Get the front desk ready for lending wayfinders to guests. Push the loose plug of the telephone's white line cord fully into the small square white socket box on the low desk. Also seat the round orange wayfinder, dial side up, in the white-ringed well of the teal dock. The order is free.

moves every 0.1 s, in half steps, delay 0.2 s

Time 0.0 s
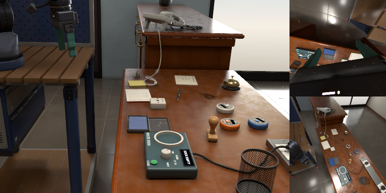C521 R442554486508600501451503587110e371406545

hold
R512502499498494499500
R528508497495486497500
R554516496492474494500
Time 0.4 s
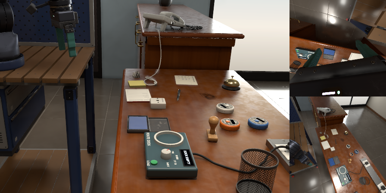C521 R442554486509600501451503587110e371406545

R579522495488462492500
R602526494484450491500
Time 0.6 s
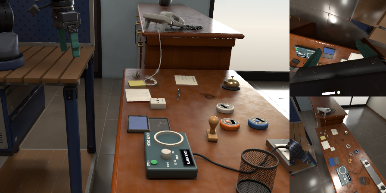C521 R445555486509600500446505584110e373407544

R613528493481444489500
R620530493481440489500
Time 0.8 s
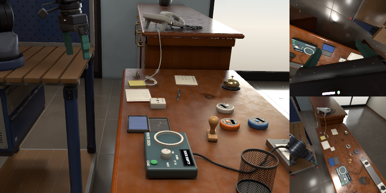C521 R453557485512599497436510576110e376408541

R620532493481440489496
R622532494478440490500
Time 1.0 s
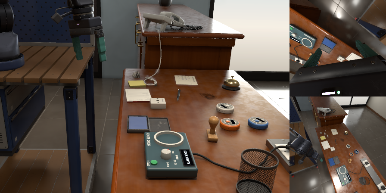C521 R464560485516599494423516562110e381410538

R621532492476442489489
R622532493476442491500
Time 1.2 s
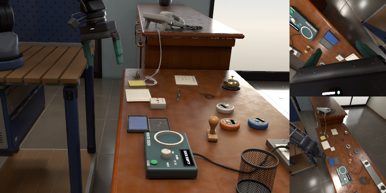C521 R475563484521598492413522545110e387413533

R621532492473442492491
R622530494473442492500
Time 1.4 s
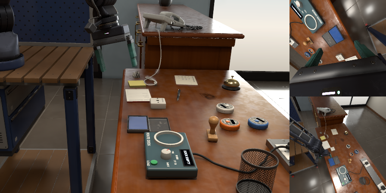C521 R486566484525596489407527526099e394417530

R622530494470442493493
R621530492469444495500
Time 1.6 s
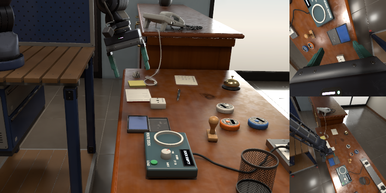C521 R497569483530594486405531506093e400421526

R622530494469444497500
R621530492467446496500
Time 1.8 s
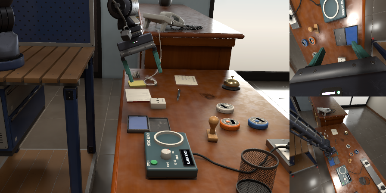C521 R509572482535592483407532485086e407425524

R620532493467446496500
R622530494464446497500
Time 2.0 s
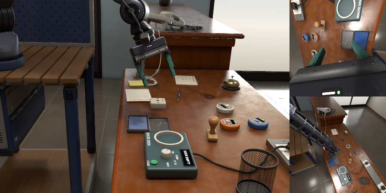C521 R520575481538590481411531466086e415430524

R621530492463448498500
R620528493461450499500
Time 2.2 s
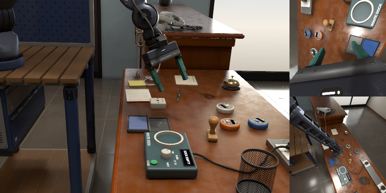C521 R531578481543588478419527448086e422435524

R616530492461450499500
R615532494465454499500
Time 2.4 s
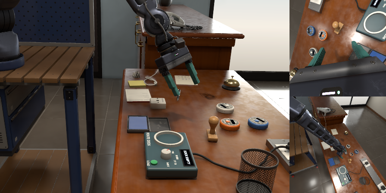C521 R542581480547585476429520432086e430440525

R612538492470462499500
R602544494478474499500
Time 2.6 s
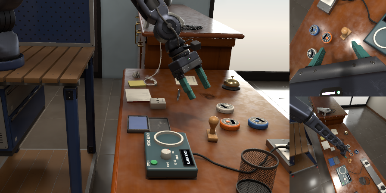C521 R553584480551582474441511420086e438446527

R590552495487484499500
R571548493
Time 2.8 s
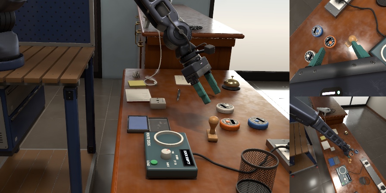C521 R564587479554580473451503413086e444453527

R551538495e534554489
R529520498e520532496
